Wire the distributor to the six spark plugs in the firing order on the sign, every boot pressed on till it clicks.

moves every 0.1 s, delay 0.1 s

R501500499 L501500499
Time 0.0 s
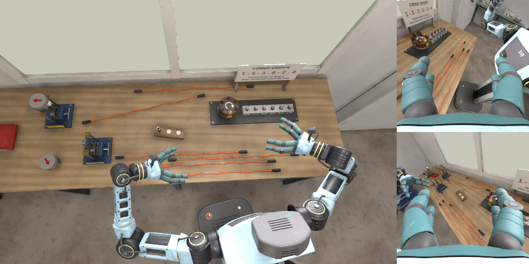C572 R581716318419531549557529577112t519434631i519566631m481566631r481434631e669762290 L485736292589540523536471411112t519566631i519434631m481434631r481566631e439760218

R501497499 L501497499
R501491499e500491500 L501491499e500492501
R501482499e500483500 L500482499e500483501
R501474498e499475501 L501473498e500476502
R501469498e499471503 L501469498e500474504
R500472498e499473502 L501472498e500476503
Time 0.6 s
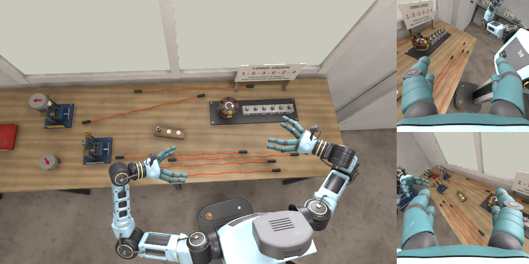C572 R581711318419531549557529577112t519434631i519566631m481566631r481434631e669757290 L485730292589540523536471411112t519566631i519434631m481434631r481566631e439755218

R500474499e499475501 L500474499e500477502
R500476500e500477500 L500476499e500476501
R501477499e500478499 L501477499e500477500
R501477499e500477499 L501477499e500476500
R501480498e501480498 L501480499e500476498
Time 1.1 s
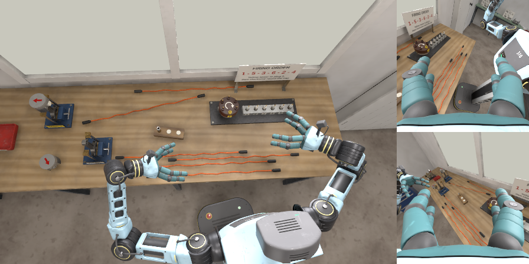C572 R581699318419531549557529577112t519434631i519566631m481566631r481434631e668745291 L485719291589540523536471411112t519566631i519434631m481434631r481566631e439744219

R501486499e501486497 L501486499e500482497
hold
R501498499
hold
hold
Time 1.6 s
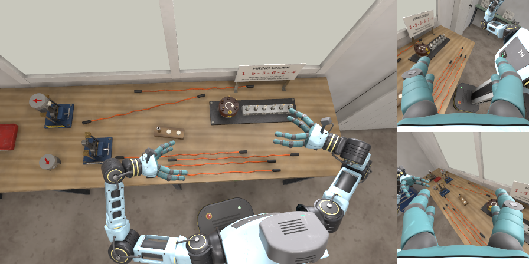C572 R581694318419531549557529577112t519434631i519566631m481566631r481434631e669740290 L486713292589540523536471411112t519566631i519434631m481434631r481566631e439737218

hold
B501504499
B502509499
B503515498
B505521497
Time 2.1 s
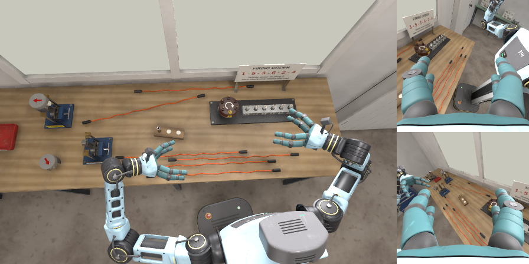C572 R581694318419531549557529576112t519434631i519566631m481566631r481434631e667740290 L485713292589540523536471411112t519566631i519434631m481434631r481566631e438737218

B506527495
B507532495
B508537494
B509541494
B510545493
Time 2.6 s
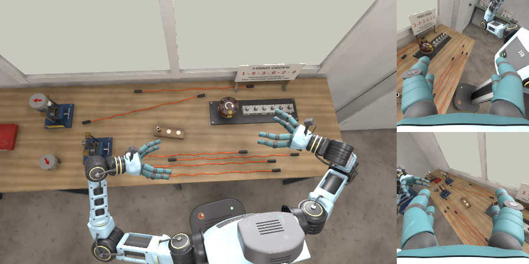C572 R566694317420531551559529575112t519434631i519566631m481566631r481434631e653740288 L470713293589540522534471411112t519566631i519434631m481434631r481566631e422738220

B511550492
B512554491
B513557491
L498500498 B514560491
B514562491
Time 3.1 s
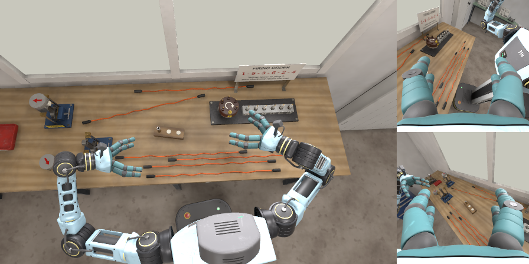C572 R541694317421531553561529574112t519434631i519566631m481566631r481434631e627740284 L444713295590540519532471410112t519566631i519434631m481434631r481566631e394738224

B514564490
B514566489
B515567489
B515567490
B515567490
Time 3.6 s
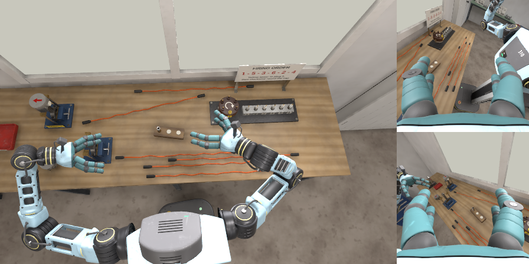C572 R509694317423531556564529571112t519434631i519566631m481566631r481434631e593740281 L411713299590540515528471408112t519566631i519434631m481434631r481566631e359737230

B515567489
B515566489
B515564490
B514562491
B514560491
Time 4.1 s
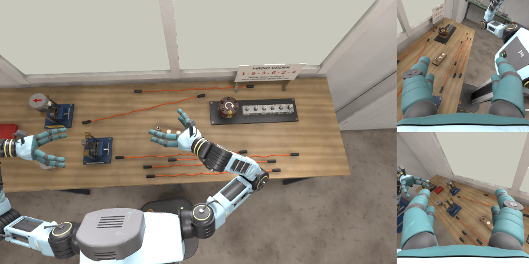C572 R476694319426531559567529569112t519434631i519566631m481566631r481434631e559740280 L377713305591540512524471407112t519566631i519434631m481434631r481566631e322737237

B513557491
B512553491
B511550492
B510546493
B509541494
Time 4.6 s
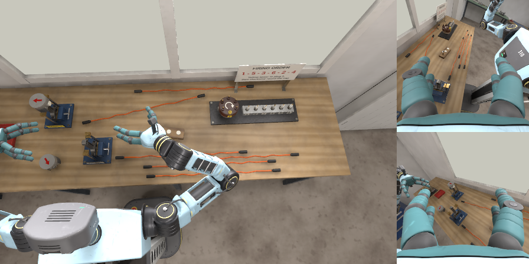C572 R448694321428531561569529566112t519434631i519566631m481566631r481434631e530740280 L349714311591540509521471407112t519566631i519434631m481434631r481566631e292737245

B508536494
B507532495
B506526496
B504520497
B503515497
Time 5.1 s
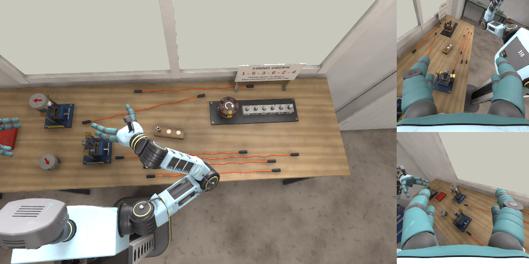C572 R431694323429531563570529565112t519434631i519566631m481566631r481434631e512740280 L332714315592540507519471406112t519566631i519434631m481434631r481566631e273737250

B502510498
B502504499
B506500500
B516499500
B528500501
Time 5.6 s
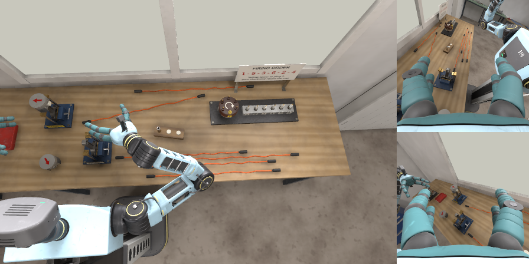C572 R427694324429531563571529565112t519434631i519566631m481566631r481434631e508740281 L328713316592540506519471406112t519566631i519434631m481434631r481566631e269737253

B538500501
B546500500
B550500500
B551501500
B548500500
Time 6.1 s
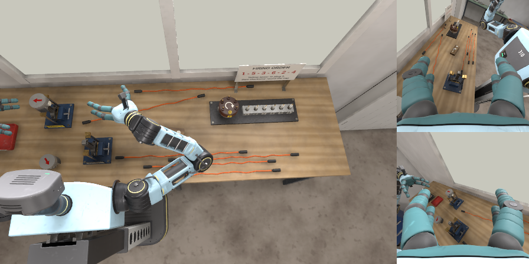C572 R426694346429531563571529565112t519434631i519566631m481566631r481434631e507740302 L327714338592540506519471406112t519566631i519434631m481434631r481566631e268738273

B544500500
B537500500
B527500500
B515500500
hold
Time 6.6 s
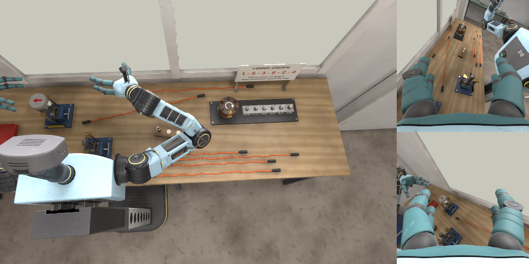C572 R425694368429531563570529565112t519434631i519566631m481566631r481434631e505740324 L325714360592540506519471406112t519566631i519434631m481434631r481566631e266737295

hold
hold
hold
hold
hold
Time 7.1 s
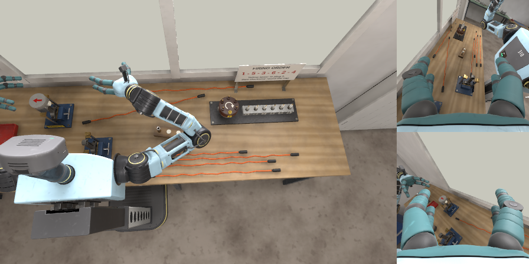C572 R425693367429531563571529565112t519434631i519566631m481566631r481434631e505740325 L325713359592540507519471406112t519566631i519434631m481434631r481566631e266737296

hold
hold
R502502498498497504500t500503500i500497500m500497500r500503500 L506500502496498497500t500497500i500504500m500504500r500496500
R504505501496494508500t500512500i500488500m500488500r500512500 L512503509491495494500t500488500i500512500m500512500r500488500
R507509505492489514500t500512500 L522505518484492489500t500488500i500512500m500512500r500488500
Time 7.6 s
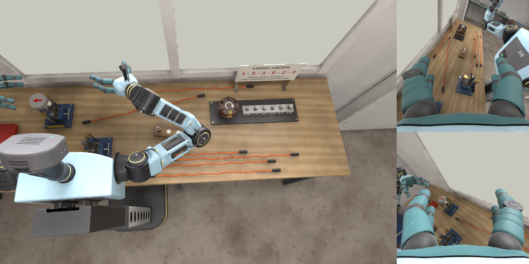C572 R424694368428531562570530565112t519435631i519565631m481565631r481435631e505741325 L326713361592539507519470407112t519565631i519435631m481435631r481565631e266738296

R510511507489485519500t500511500i500489500m500489500r500511500 L530506524479489486500t500489500i500511500m500511500r500489500
R513510509486483524500t500511499i500490499m500490499r500510499 L536506525474488483500t500489500i500511500m500511500r500489500
R515509510485482527500t500511500i500489500m500489500r500511500 L538506524471487482500t500489500i500511500m500511500r500489500
R515506511484483529500t500511500i500489500m500489500r500511500 L539505521469488482500t500489500i500511500m500511500r500489500
R516505512484484530500t500512500i500488500m500488500r500512500 L538504519468488482500t500489500i500511500m500511500r500489500
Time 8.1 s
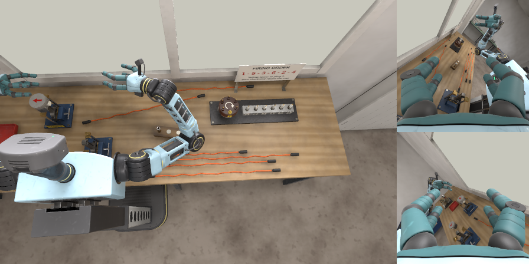C572 R428698372410516540542559570078t519454631i519548631m481548631r481452631e498758323 L338716371597522511522438425078t519546631i519452631m481452631r481548631e269743301

R517503514483486530500t500512500i500489500m500489500r500511500 L537503517468489482500t500489500i500511500m500511500r500489500
R519501516483487531500t500512500i500489500m500489500r500511500 L536503515467489481500t500489500i500511500m500511500r500489500
R519500517483488531500t500511500i500488500m500488500r500512500 L534502512467490481500t500488500i500512500m500512500r500488500
R520500518483489531500t500505500i500489500m500489500r500511500e468522501 L532502510467491481500t500495500i500511500m500511500r500489500
R521500519482491531500t500504500i500494500m500494500r500506500 L530502509467492482500t500495500i500506500m500506500r500494500
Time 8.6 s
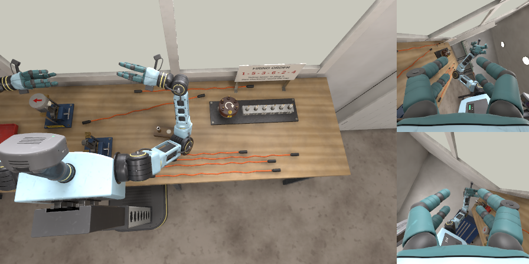C572 R436698378404479520493584554044t519472631i519532631m481532631r481468631e485772323 L354717380598502521509406467045t519529631i519468632m481468632r481532632e272748304

R522501520482492531500i500498499m500498499r500502499 L527502509467492482500t500498499i500502499m500502499r500498499
R523503521482493531500t500510498i500488497m500488497r500512497 L525503509467492482500t500489497i500512496m500512496r500488496
R524504521482494531500t500501500i500498500m500498500r500502500 L522504509467492481500t500498499i500503499m500503499r500497499
R525506521481496530500 L519505510467492481500t500493498i500513497m500513497r500487497
R526507521481497530500 L517506510467492481500t500504502i500497502m500497502r500503502
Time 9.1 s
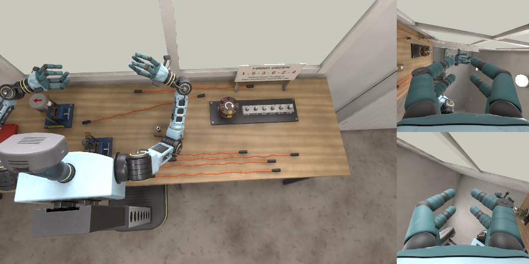C572 R446698388420443519448581526025t519480630i519521630m481521630r481479630e473780321 L366718385593488535482403516024t519520630i519479630m481479630r481521630e273749306

R526510521480498530500 L514508511467492481500t500504501
R526513521480498530500 L511510512467492481500
R526516521480499529500 L508513513468492481500
R526518520480500528500 L506515515468492481500i500498500m500498500r500502500
R526520519480501527500 L504517515468491481500
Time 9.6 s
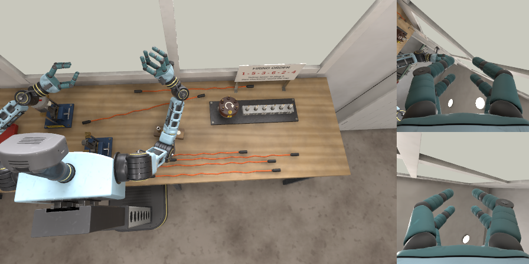C572 R458703398450422538416554502031t519476631i519524631m481524631r481476631e463786316 L372722391583483552452431554031t519524631i519477631m481477631r481523631e273746309

R526522518480501527500 L503519516468491481500
R525525518479502527500 L500522515468490482500
R525527517479503526500 L499524516469490482500
R524529516479503525500 L497526516469489481500
R524531514479503525500 L496528515469488481500
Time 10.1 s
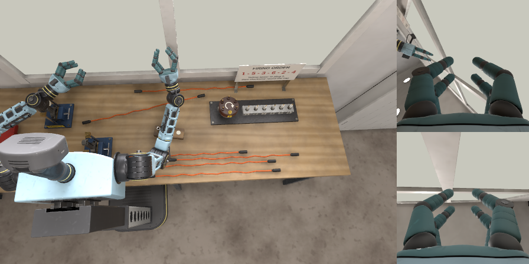C572 R470713408483425564402516492031t519476631i519524631m481524631r481476631e457790308 L373731399571490570430480568032t519524631i519476631m481476631r481524631e274741313

R524533514478504525500 L495530514469487481500
R524535512478504524500 L493532513469487482500
R523537511477504524500 L493534512470486482500
R521539510477505523500 L492536510470486482500
R520541509477505523500 L491537508470485482500
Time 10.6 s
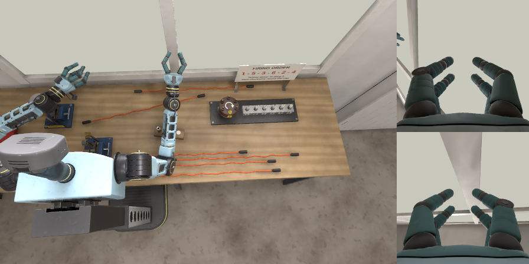C572 R481728415511449586403477499031t519476631i519524631m481524631r481476631e467790299 L370745406555507583420532551032t519524631i519476631m481476631r481524631e277743316

R520542508476505522500 L490538507470484482500
R519542506476505522500 L489539505470483483500
R517543505475506521500 L489540502471482483500
R516543503475506521500 L489540498471481484500
R515543502474506520500 L488541496471480485500
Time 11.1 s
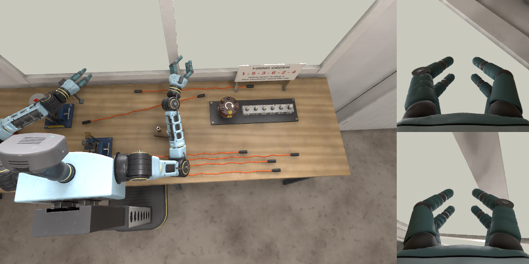C572 R490748419528489595416449519031t519476631i519524631m481524631r481476631e483784297 L365762410540532586427568508032t519524631i519476631m481476631r481524631e280748319

R515543501474505520500 L488540493471480486500
R514543500474505520500 L488540490471479487500
R512543498474506520500 L489539486471478488500
R511543497473506520500 L489538482471478489500
R510541496473506519500 L489536478471477490500
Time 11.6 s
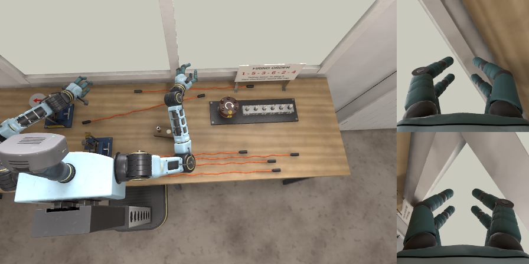C572 R497769420533535588436440548031t519476631i519524631m481524631r481476631e489779302 L360781407524561576450575456032t519524631i519476631m481476631r481524631e284753320

R509540495472505519500 L489534475471477491500
R508539494472505519500 L489532472471476493500e508505505
R508538493472505519500 L489530469471476494500
R507536492472505518500 L490526466471476496500
R506534492472505517500 L491522464472477498500
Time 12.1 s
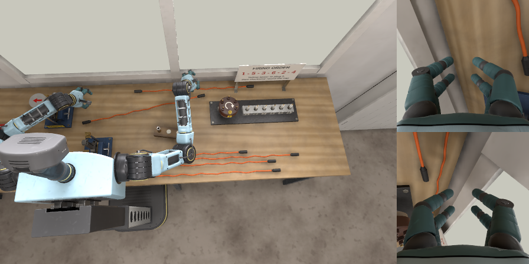C572 R501788418523576561457451576031t519476631i519524631m481524631r481476631e489775313 L355797395512586549483551416032t519524631i519476631m481476631r481524631e287756322

R504529492474504515500 L491517465474479500500
R503525492476504514500 L492513467477481501500
R502520493480503512500 L493509470480484502500
R502516494482503510500 L494506473483486502500
R501512494485502508500 L495504476485489503500
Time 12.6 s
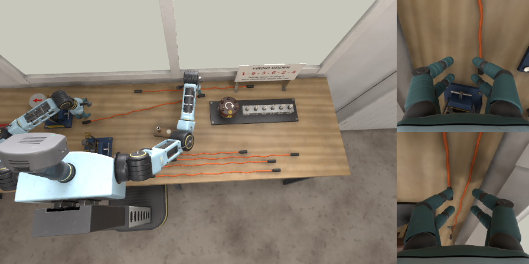C572 R503802414506596526471476593031t519476631i519524631m481524631r481476631e487767326 L351805380504599516513516402032t519524631i519476631m481476631r481524631e290759322

R501509495488501507500 L496503480488491502500
R500506496492501504500 L497501486492494502500
L498500493
hold
hold
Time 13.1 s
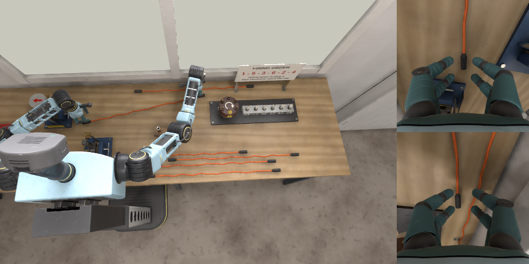C572 R503807413497600509474490596031t519476631i519524631m481524631r481476631e485761334 L350807372500600500525500403032t519524631i519476631m481476631r481524631e291760323

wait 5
R499498498 L499499498
R499498497
hold
hold
L499500499
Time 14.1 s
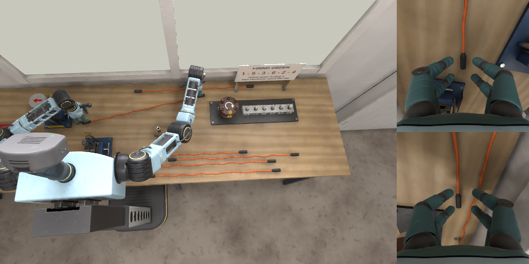C572 R503806412498600509474490596031t519476631i519524631m481524631r481476631e485761333 L350806372500600500526500403032t519524631i519476631m481476631r481524631e291760323

hold
Rt500501500i500499500m500499500r500501500 Lt500496501i500504500m500504500r500496500
R500501498t500510497i500485495m500485495r500515495 L501502499t500491498i500515496m500515496r500485496
R502505498501501501500t500503500i500497500m500497500r500503500 L504506499t500497500i500503500m500503500r500497500
R504512497t500513496i500480493m500480493r500520493 L507513500t500488496i500518494m500518494r500482494
R505519496t500497501i500504502m500504502r500496502 L508519501500501499500t500502501i500495501m500495501r500505501
R504523496500501500500 L508523501
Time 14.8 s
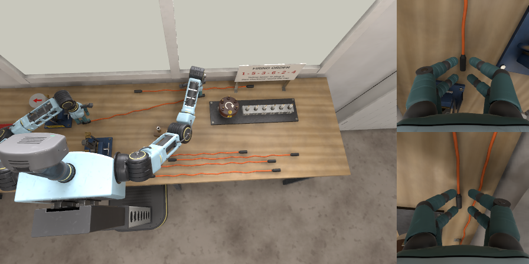C572 R504808412497599510475490596016t519483630i519515629m481515629r481485629e485762333 L351809372500600500526500403016t519517630i519485630m481485630r481515630e292761323

R503524496 L506525500
R502522497 L504523499
R501520498 L502521499i500498501m500498501r500502501
R500516498 L500517499
R499514498 L499515499
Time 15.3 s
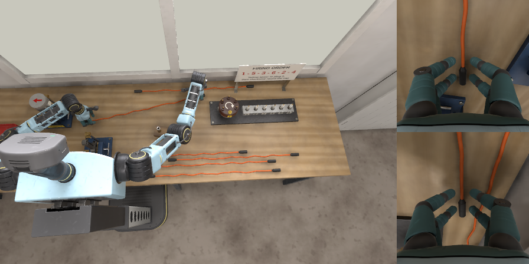C572 R506819411497599510476490597024t519479631i519520631m481520631r481480631e484763332 L354819372500600500525499403024t519520631i519480631m481480631r481520631e295764323

R499511498 L499512499
R499509499t500504500i500495500m500495500r500505500 L500509499t500495500i500505500m500505500r500495500
R499506499 L500508499e500500501
R499507500t500504500i500495500m500495500 Lt500495500i500505500m500505500r500495500
Rt500504501i500495500r500504501 Lt500495500i500505500m500506500r500495500
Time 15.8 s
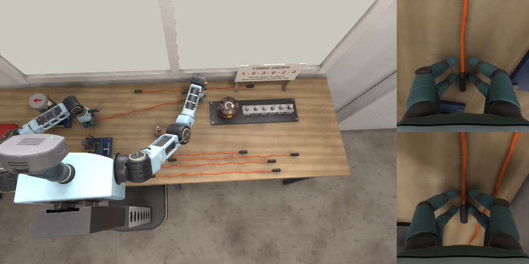C572 R506822410497599510476490597019t519482631i519517631m481517631r481483631e483763333 L354823372500600501525500403019t519517631i519482631m481480631r481520631e296765322

Ri500495500m500500499r500504501 Lt500495500i500505500
Rt500504500i500495499r500504500 L500509500t500495500i500505500
Rt500505500i500495500r500499500 Lt500495500i500505500m500501500r500494500
Rt500505500i500495500r500499500 Lt500495500i500505500
Rt500505500i500495500m500501500 Lt500495500i500506500r500497500
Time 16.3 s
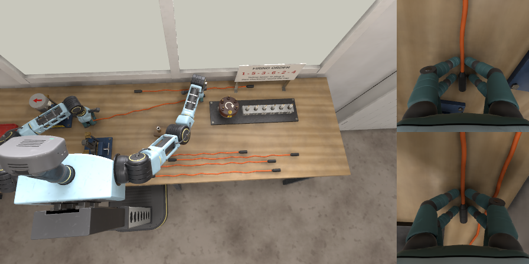C572 R506823410498600510476490597007t519487631i519511631m481517631r481485631e483763333 L354823372500600501525501403006t519510631i519488631m481480632r481519632e296765323

Rt500505500i500494500 Lt500494499r500499499
Ri500494499 Lt500493499i500507499m500501499
Ri500498499 Li500508499
Rt500516493i500477487m500479492r500521491 L499509501t500492496i500513495m500512496r500489497
R499502503t500528483i500460469m500461476r500539475 L499505501t500478487i500534480m500532484r500468484
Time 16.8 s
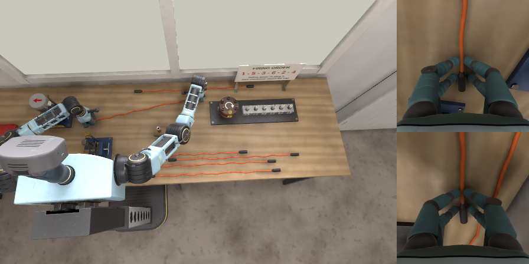C572 R506822410497599510476490596004t518489632i519509632m481518631r481484631e483763333 L354822372501600501525501403004t519508632i519487632m481481631r481518631e295765322

R499496503501500500500t500536472i500451450m500453460r500547458 L499498501t500467475i500547460m500545467r500456467
R499485502502500500500t500537472 L500487500500500502500t500463471i500549452m500546460r500454460
R499472500 L500474499502499501500i500549452r500455460
R499458497503500500500 L499459497503499501500
R499449496504500501500 L499450496504500501500
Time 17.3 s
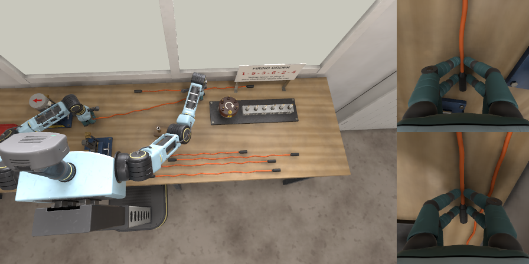C572 R506819412497599511476489596003t518489632i519509632m481513630r481488630e484764332 L354819373500600501525501403003t519508632i519488632m481486630r481512630e295764323

R499442497505500501500 L499443498505500502500
R499437498506500501500 L500438499505500502500e496478513
R499434499507500502500 L500435500506500502500e494467517
R499432498507500502500 L500433499507500502500e492456519
R499432497508500503500 L500433498508500502500e491448518
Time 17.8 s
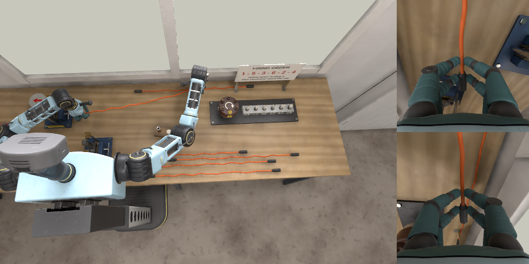C572 R505794411495598519476481595003t519489632i519509632m481513630r481488630e489762330 L354794373498600509525509404003t519508632i519488632m481486630r481512630e292755327

R498433497510500503500 L500433498509500502500e493443516
R498437497512500503500 L501438498511500503500e495447512
R498445497513500503500e513487497 L501446498512500503500e496451508
R498462497512500503500e514491492 L501462498512500503500e497463503
R499477498510500503500e512497489 L501477498510500502500e497476500
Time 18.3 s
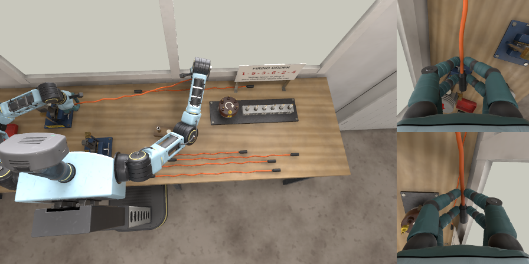C572 R505766411491594534477465591003t518489632i519509632m481513630r481488630e493757331 L355766373494597524524525406003t519508632i519488632m481486630r481512630e289733333

R499490498507500502500 L500490499507500501500e500489500
Le498496499
hold
hold
hold
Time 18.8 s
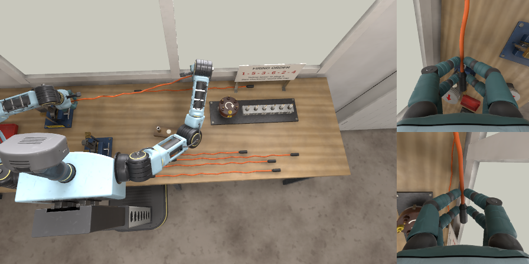C572 R505760411489590543478456587003t518489632i519509632m481513630r481488630e496756327 L355760373492594533524534409003t519508632i519488632m481486630r481512630e288726333

hold
hold
B496500500
B486500500
B472500500
L500497493 B459500500
